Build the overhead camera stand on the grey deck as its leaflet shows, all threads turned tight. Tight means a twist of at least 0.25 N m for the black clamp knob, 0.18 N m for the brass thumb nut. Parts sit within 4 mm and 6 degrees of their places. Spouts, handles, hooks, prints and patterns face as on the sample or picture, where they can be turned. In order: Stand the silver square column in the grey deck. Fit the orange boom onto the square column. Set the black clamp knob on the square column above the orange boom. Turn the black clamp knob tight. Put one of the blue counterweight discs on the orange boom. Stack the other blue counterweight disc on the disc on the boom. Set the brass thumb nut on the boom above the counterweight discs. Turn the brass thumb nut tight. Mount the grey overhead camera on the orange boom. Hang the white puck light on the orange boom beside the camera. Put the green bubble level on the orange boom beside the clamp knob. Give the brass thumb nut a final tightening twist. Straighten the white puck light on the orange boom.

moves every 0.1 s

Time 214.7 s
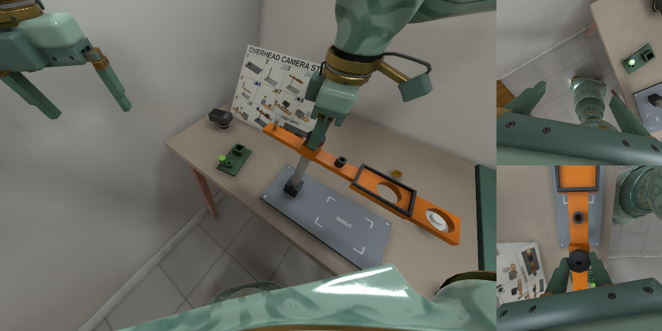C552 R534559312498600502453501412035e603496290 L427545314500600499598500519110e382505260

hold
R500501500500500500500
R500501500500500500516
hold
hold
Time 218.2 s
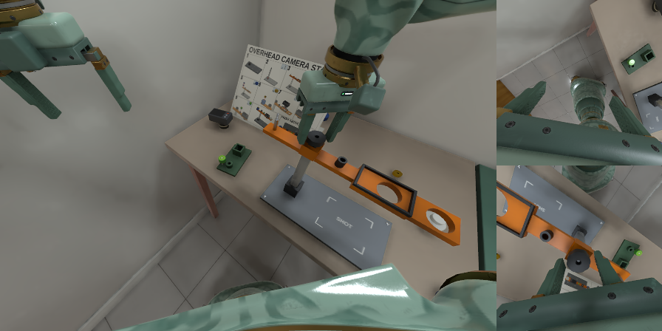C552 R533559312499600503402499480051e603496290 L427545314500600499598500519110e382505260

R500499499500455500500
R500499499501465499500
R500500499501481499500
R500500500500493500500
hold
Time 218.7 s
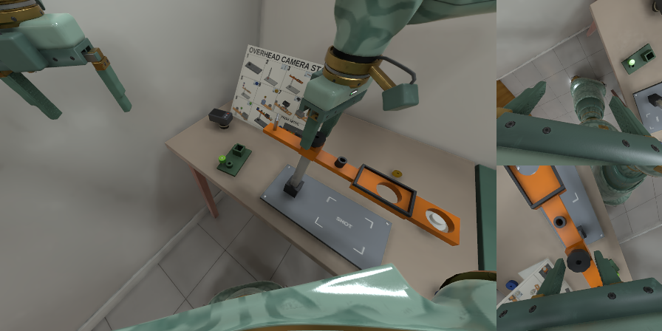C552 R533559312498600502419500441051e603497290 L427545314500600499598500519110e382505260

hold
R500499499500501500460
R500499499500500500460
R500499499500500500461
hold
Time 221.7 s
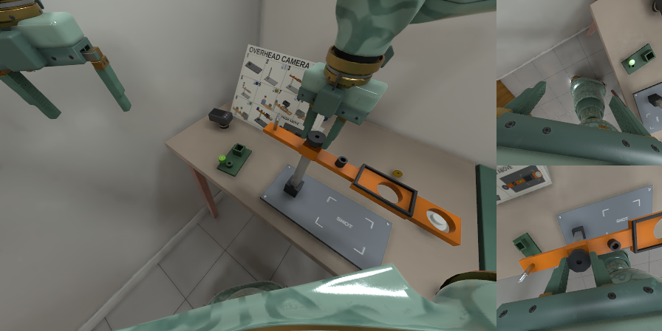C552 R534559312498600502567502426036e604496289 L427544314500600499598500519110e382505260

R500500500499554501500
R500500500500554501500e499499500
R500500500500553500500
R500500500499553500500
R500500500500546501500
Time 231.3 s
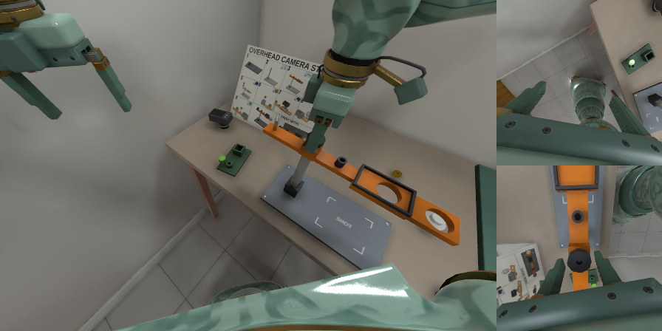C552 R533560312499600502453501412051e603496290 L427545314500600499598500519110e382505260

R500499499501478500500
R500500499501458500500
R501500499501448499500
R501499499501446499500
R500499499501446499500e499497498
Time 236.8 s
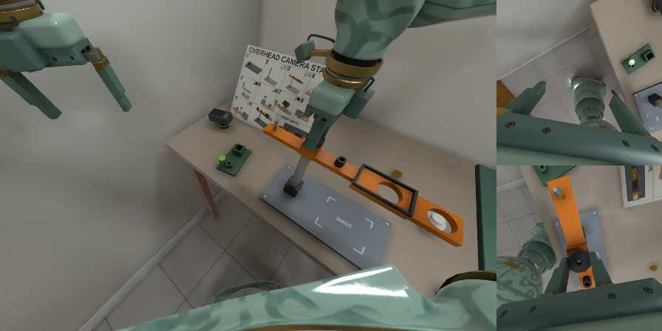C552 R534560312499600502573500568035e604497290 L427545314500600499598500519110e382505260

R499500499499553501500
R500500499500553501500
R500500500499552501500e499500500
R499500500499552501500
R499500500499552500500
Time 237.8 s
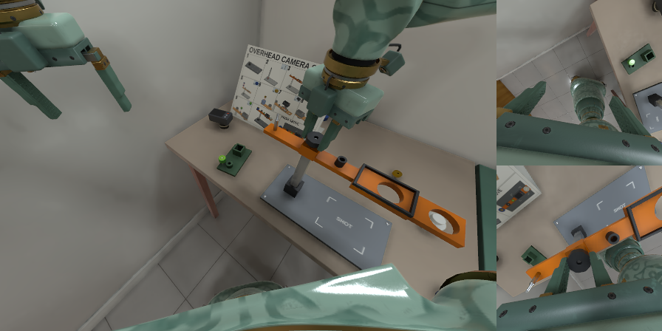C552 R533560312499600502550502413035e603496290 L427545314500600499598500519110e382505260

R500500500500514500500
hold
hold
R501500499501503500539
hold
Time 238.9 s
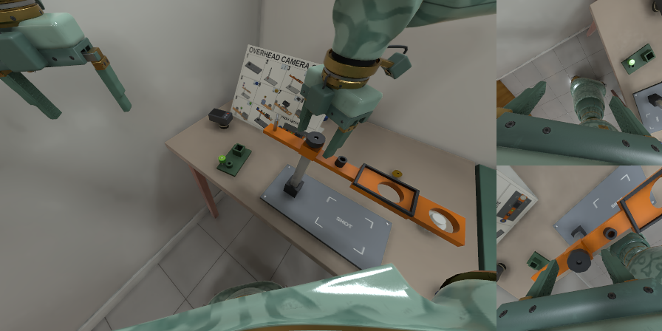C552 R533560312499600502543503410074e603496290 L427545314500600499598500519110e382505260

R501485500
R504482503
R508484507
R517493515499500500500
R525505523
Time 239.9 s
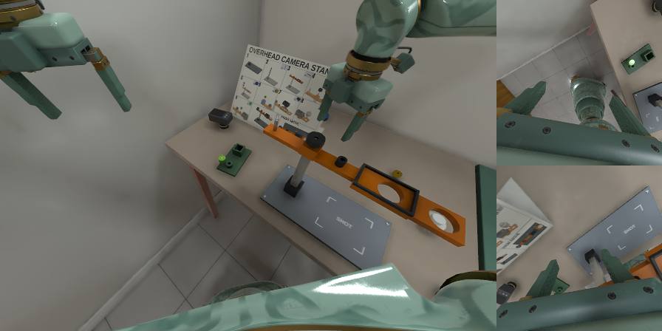C552 R552567331500600500543500410074e611505288 L427545314500600499598500519110e382505260

R510514511500500500500
R504506505
R501502501
hold
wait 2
B503500500
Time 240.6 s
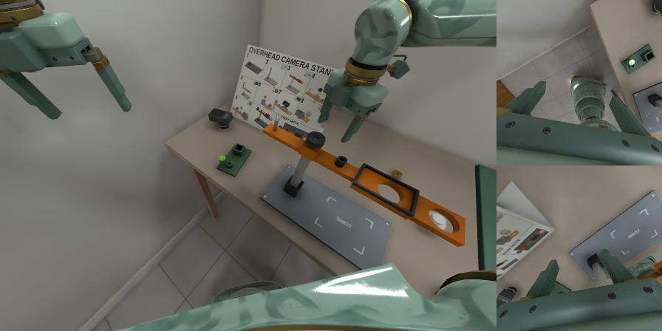C552 R554570333499600500543501410074e612507289 L427545314500600499598500519110e382505260

B508500500
B512499501
B514499501
B517499500
B520500500
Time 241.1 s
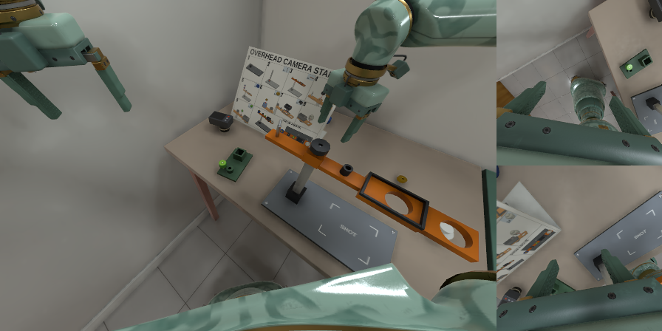C552 R554570333499600500543501410074e612507289 L427545314500600499598500519110e382505260

B522500500
B524499500
B525499500
B525499501
B525499501
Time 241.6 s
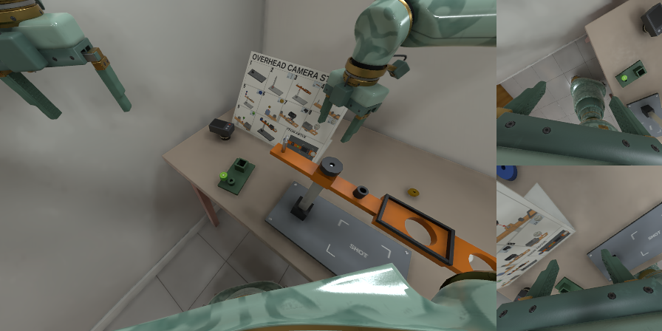C552 R554570333499600500543501410074e611507289 L427545314500600499598500519110e382505260

B524499500
B523499500
B521499500
B519500501
B517500500
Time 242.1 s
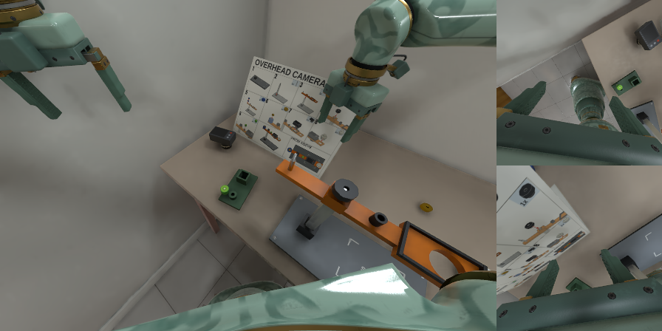C552 R554570333499600500543501410074e611507289 L427545314500600499598500519110e382505260

R500499499 B513500500
B509499500
B506499500
hold
hold
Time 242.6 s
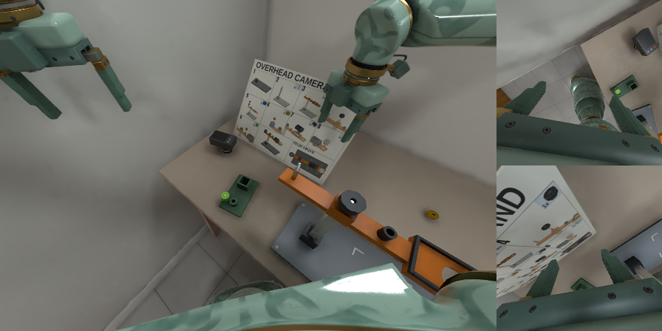C552 R554570333499600500543501410074e612507289 L427545314500600499598500519110e382505260

hold
hold
hold
R501498500
R503492501
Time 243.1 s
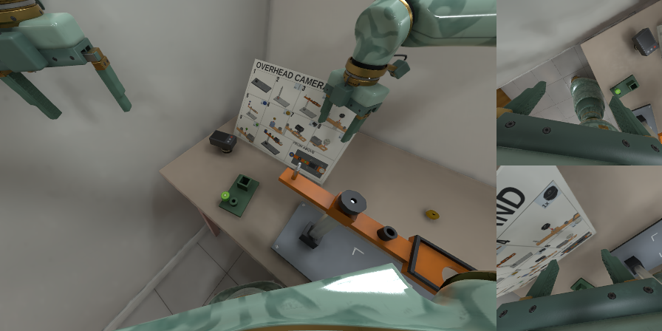C552 R554570333499600500543501410074e612507289 L427545314500600499598500519110e382505260

R508484504
R515473507e505499494
R522464510
R529460512
R533461514500499499500e504495492
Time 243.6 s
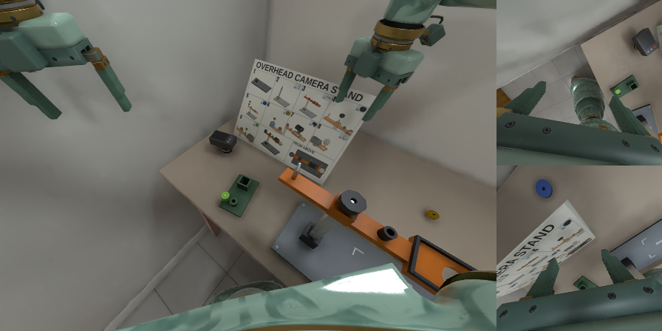C552 R563555337499600500543501410074e614505285 L427545314500600499598500519110e382505260

R535471517e504503497
R536484519
R532502521
R526517522500499499500
R520532523
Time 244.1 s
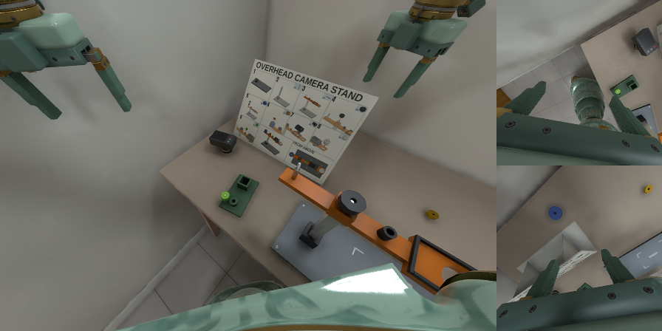C552 R580550348499600500544500410074e615507285 L427545314500600499598500519110e382505260

R516541524
R512547524
R509549523501499500500
R508550522
R507550521
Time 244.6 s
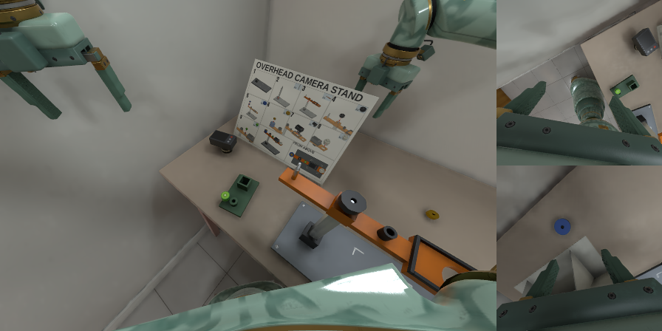C552 R587574360499600499546500411074e612517292 L427545314500600499598500519110e382505260

R506551521501499499500
R504550521
R504547520
R503543518
R502533514
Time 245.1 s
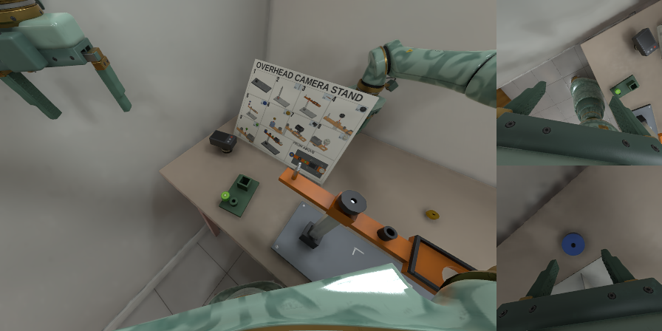C552 R589600371500600499546499411074e604530302 L427545314500600499598500519110e382505260

R501522509
R500511504
hold
hold
hold
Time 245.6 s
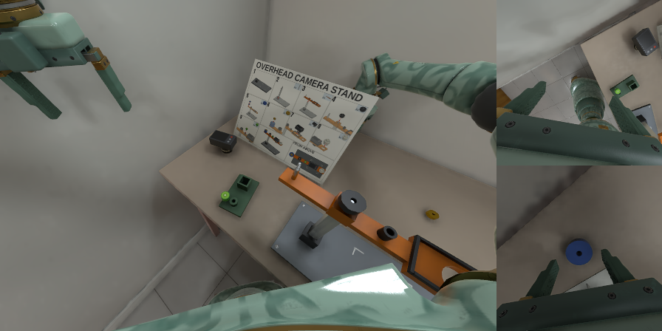C552 R589606374500600500546500411074e602533304 L427545314500600499598500519110e382505260

R500504500
R500510500
R500515500
R500517500
R500514500
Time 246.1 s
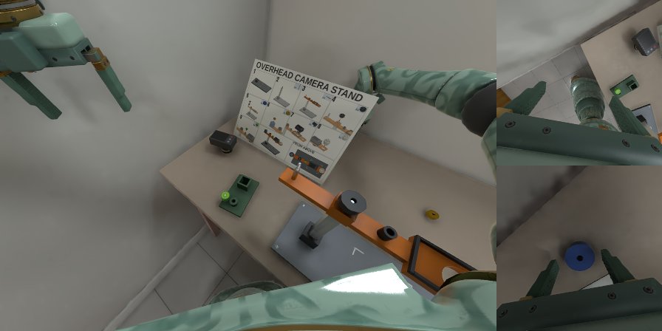C552 R589612374500600500546500411074e600537305 L427545314500600499598500519110e382505260

R500509499
R500505499
hold
hold
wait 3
R501498499
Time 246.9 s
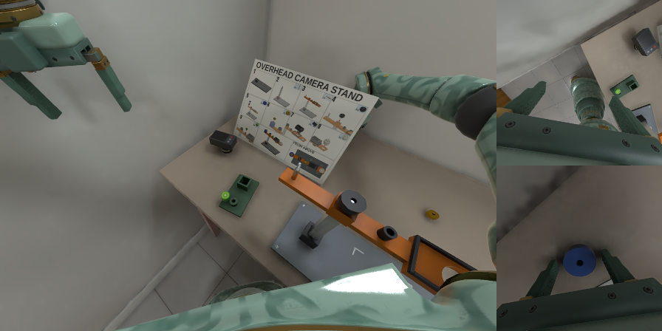C552 R589615374500600500546500411074e600538305 L427545314500600499598500519110e382505260

hold
hold
hold
R500499500500500500460
R500499500500500500460
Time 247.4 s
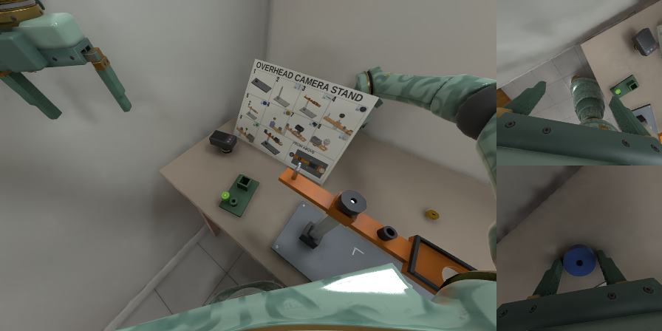C552 R590614374500600500546500411049e600538305 L427545314500600499598500519110e382505260

R499500500500500500460
R499500499500500500490
R500500499500500500490
R500500500500500500490
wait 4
R500490499
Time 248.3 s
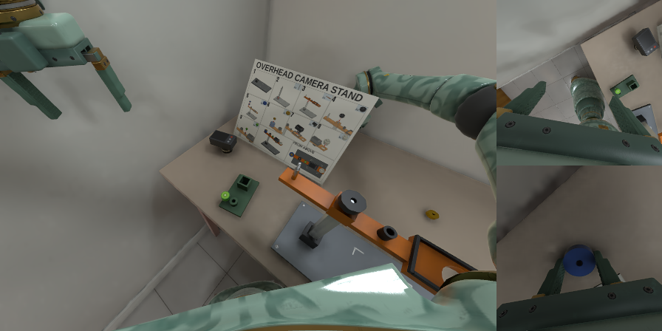C552 R590614374500600500546500411050e600538305 L427545314500600499598500519110e382505260

R500479499
R500465499
R499453499
R497445498e503471496
R496443497500499500500e502470495
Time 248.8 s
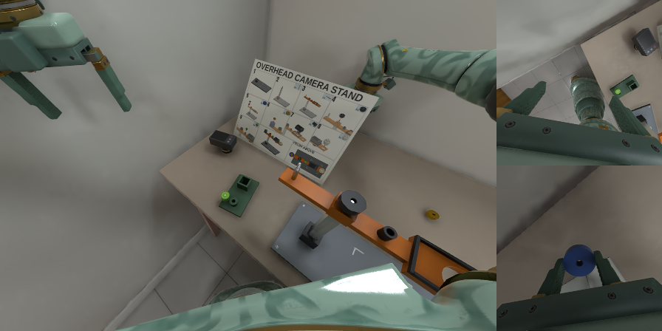C552 R589595373500600500547500411050e603528303 L427545314500600499598500519110e382505260

R495442496500497500500e500471496
R493443495500493500500e498472495
R490444493499487500500e495472495
R487444491500482500500e495471494
R482448488500479500500e495473494
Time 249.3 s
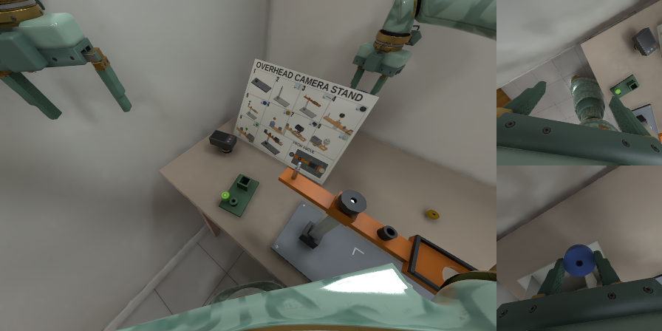C552 R585565370500600500561500421050e602512299 L427545314500600499598500519110e382505260

R477449485500476500500e494472493
R471458479499474500500e496477491
R465466475499474501500e498479489
R460479473499473501500
R457491470500472500500
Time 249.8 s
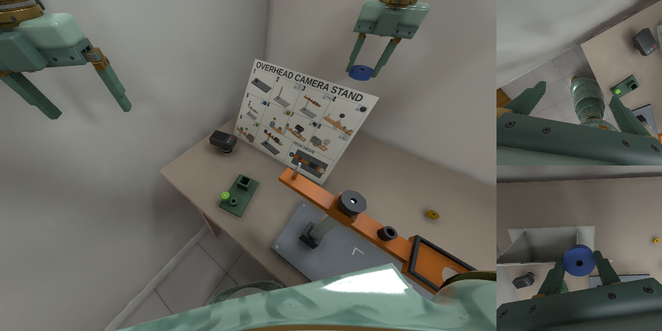C552 R569546359500600500590500457050e601501295 L427545314500600499598500519110e382505260

R455502469500471500500
R456508469499470501500
R456513470499469501500
R457514470500470501500
R457514470500470501500
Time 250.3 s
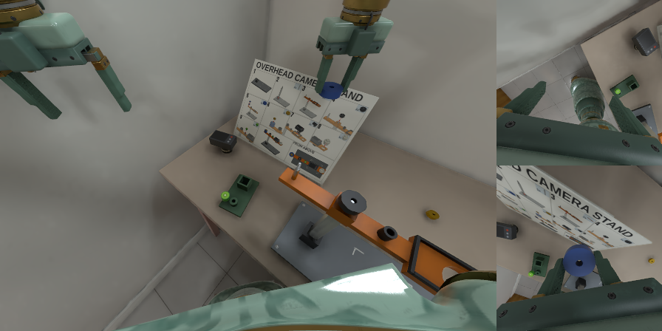C552 R546550343500600501599499511050e600500295 L427545314500600499598500519110e382505260

R456515470499470501500
R456516471499470501500
R457517472500470501500
R457520472500471501500
R458523473500472500500
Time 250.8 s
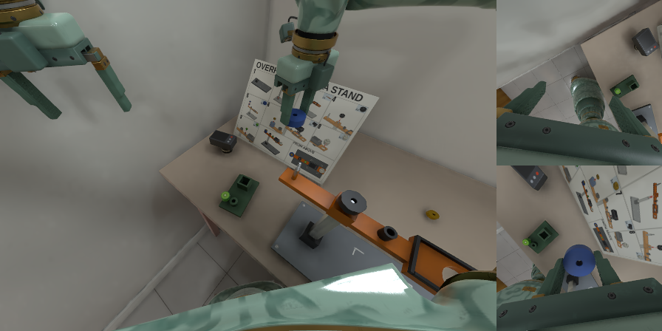C552 R523559329500600501579499561050e590501301 L427545314500600499598500519110e382505260

R457524474499473500500
R456525474499473501500
R457525474500475501500e464507514
R457524474500476501500e459506512
R458522474500479501500
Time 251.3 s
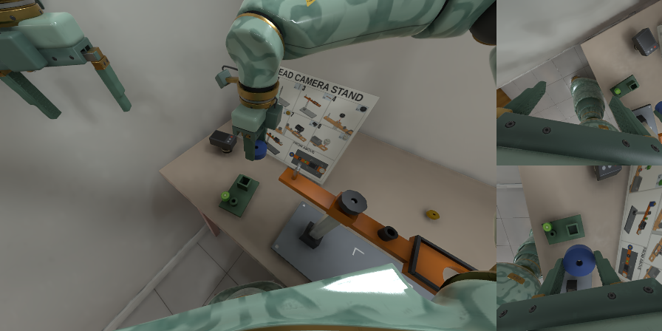C552 R501573315501600501542499591050e571505309 L427544314500600499598500519110e382505260

R460520476499482501500
R470516482499487501500
R480511488500492501500
R490505493
R496501497500499501500
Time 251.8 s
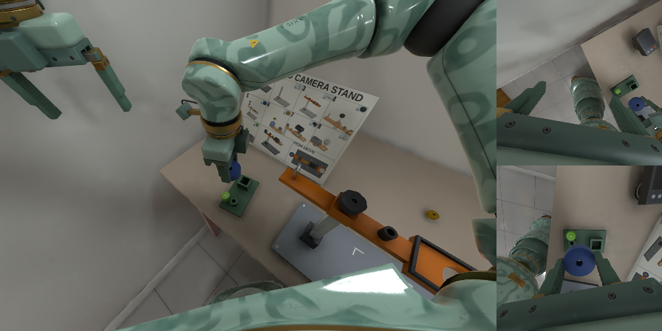C552 R487580307500600501523499597050e557508312 L427545314500600499598500519110e382505260

R499499499
hold
L500499499
R500495499e500496499 L500495499e501493498
R500488499e500491497 L501489498e503483495
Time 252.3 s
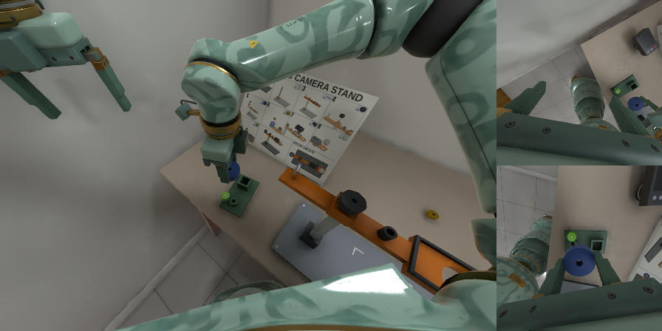C552 R487580307500600500523500597050e557509312 L427545314500600499598500519110e383505259

R501481499e501484495 L501482498e504475493
R501477498e501479494 L501477498501500500500e505471493
R500472499501500500500e501475492 L500472499e506468493
R500471499e501475493 L500471499e507469494
R500472499e501476493 L500473499e507471495
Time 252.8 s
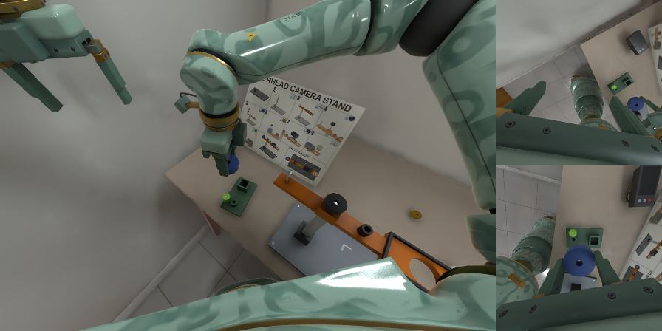C552 R486579311500600501523499597050e557508313 L426543318500600500598500519110e385500260

R501478499e500479494 L501478499e505476496
R500482500e500482495 L500482499e503480497
R500480500e500482496 L500481500e504479498
R500479500e500480495 L500480500e504478498
R500479500e500480495 L500480499e504478498
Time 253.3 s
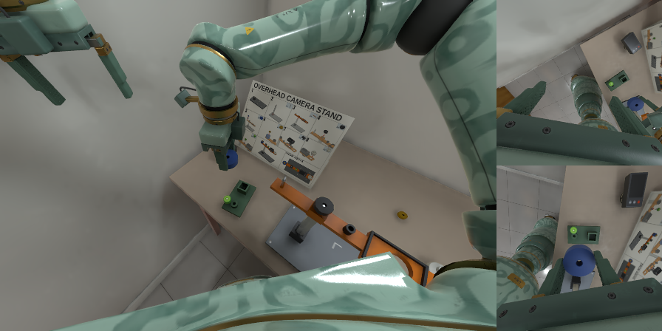C552 R485578315500600501523499597050e557508314 L426542322500600500598500519110e386499262

R500480499e500481496 L500480500e504479498
R500482499e500482496 L500482500e503480499
R500480500e500480496 L500480500e503478498
R501478500e500479496 L500479500500500500500e504477498
R501481500e500482497 L500482500e503479499
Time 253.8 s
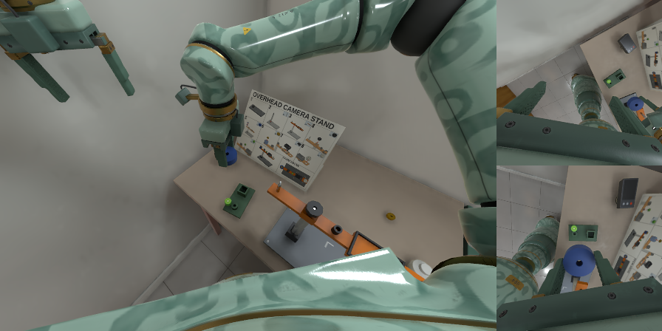C552 R485579318500600501523499597050e556509315 L425543325500600500598500519110e388498264

R500488500499500500500e499486498 L501489500e502484500
R500494500e499493499 L500495500e501490500
Le500498500
L500499499500500500500
hold
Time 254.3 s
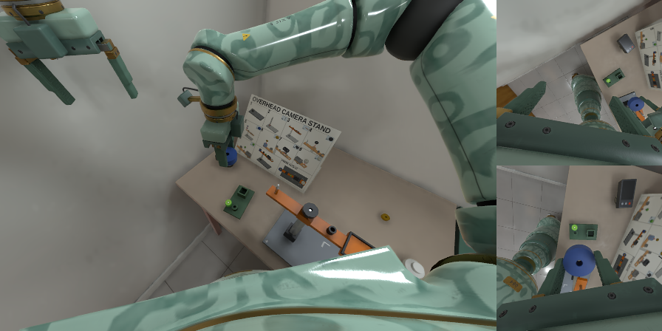C552 R484581319500600500523500597050e556511315 L425545326500600499598500519110e388499265

hold
hold
B498500493
R500499500 B496501481
B492501466
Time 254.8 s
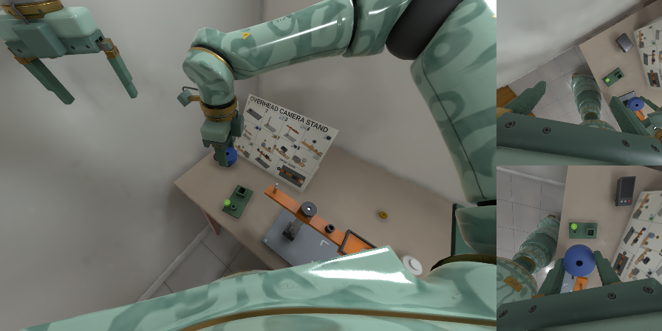C552 R484581319500600500523500597050e556510315 L425545326500600499598500519110e388499265

B489501453
B487502441
B485503433
B483503428
B483503426
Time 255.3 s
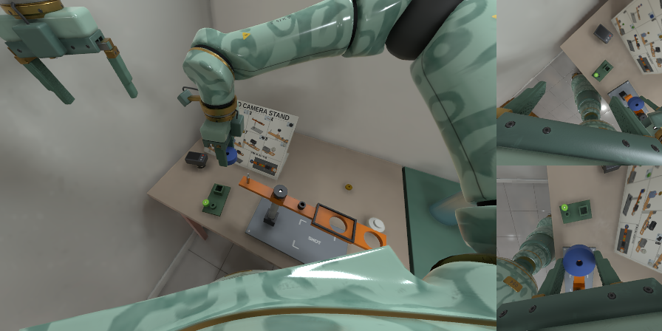C552 R484581319500600500523500597050e556511315 L425545326500600499598500519110e388499265

B484502427
B485502432
B487502440
B489502451
B492501464
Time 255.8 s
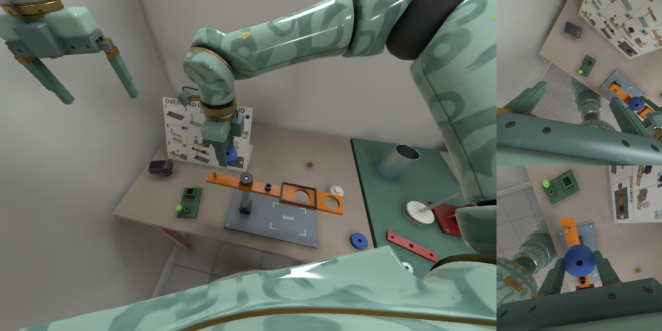C552 R484581319499600500523500597050e555511316 L425545326500600499598500519110e388499265

B495501478
hold
hold
hold
hold
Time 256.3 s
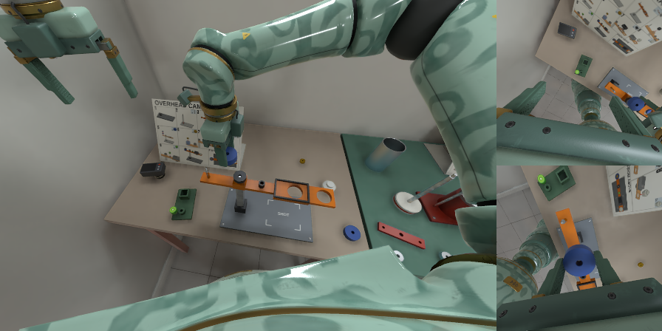C552 R484581319500600500523500597050e556511315 L425545326500600499598500519110e388499265

hold
R495499498 L495503499
R487501498 L487509499
R478503497500501501500 L478516498
R473504497 L471521497
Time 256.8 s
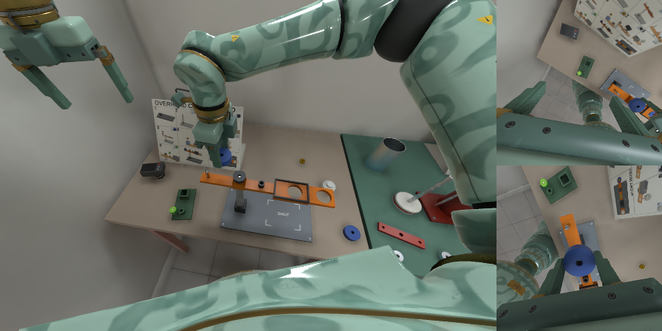C552 R479582319499600500523500597050e551512315 L420549326500600499598500519110e384502263

R474508497 L467521495
R478511498501501501500 L468517494501500500500
R485511498 L475511495
R491508498 L484507496
R496505499 L493503498
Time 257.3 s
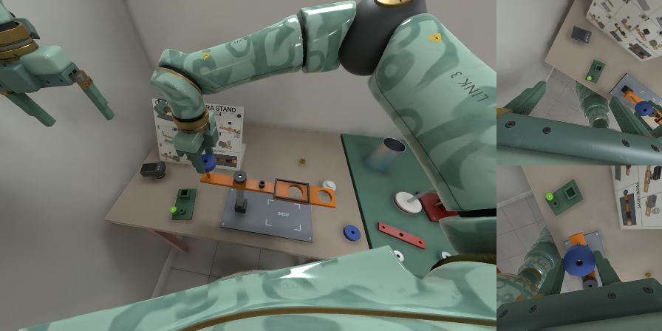C552 R469587318498600501525500597050e541516315 L405557324501600500598499519110e377509257

hold
hold
L500499499
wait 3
L501498499
hold
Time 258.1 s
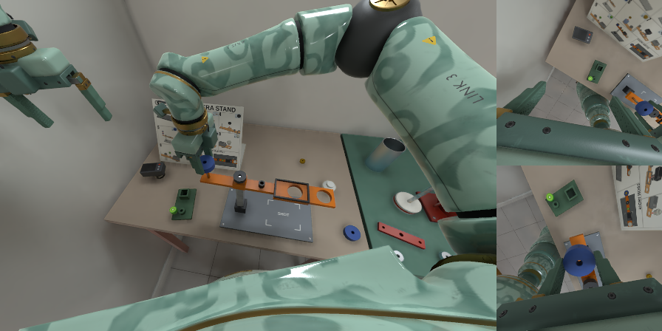C552 R469588318498600501524500597050e540516315 L405557323500600500598500519110e376509257

hold
hold
R499503499
R499508499
R499511500
R499511500
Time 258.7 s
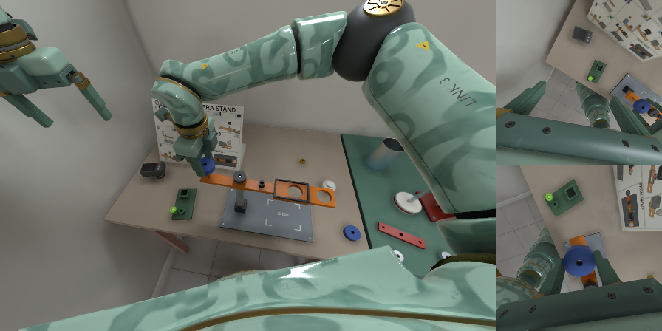C552 R468591318498600501525500597050e540518315 L405557323500600500598500519110e376509257

R500509499
R500507499
R500506499
R500505499
hold
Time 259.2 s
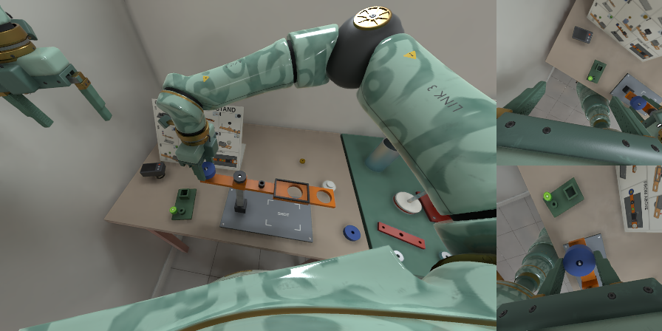C552 R468595318498600501525500597050e539521316 L405557323500600500598500519110e376509257

hold
hold
R500505500
R500511500
R500513500
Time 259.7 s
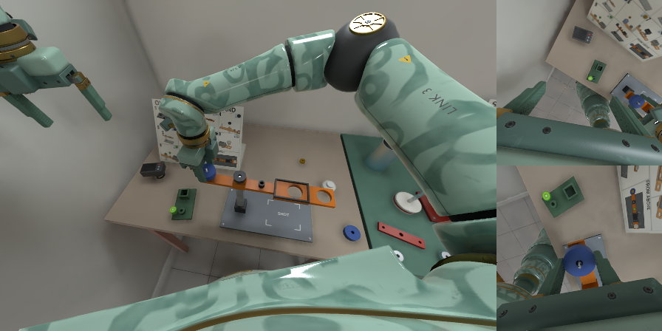C552 R468598318498600501524500597050e539523316 L405557323500600500598500519110e376509257

R501511499
R501508499
R500506499
hold
hold
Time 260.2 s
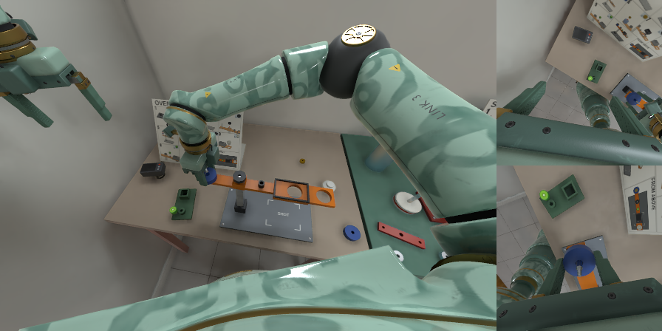C552 R468602318498600501525500597050e538525316 L405557323500600500598500519110e376509257

hold
R501500499500500500524
R501499499
hold
R500497500
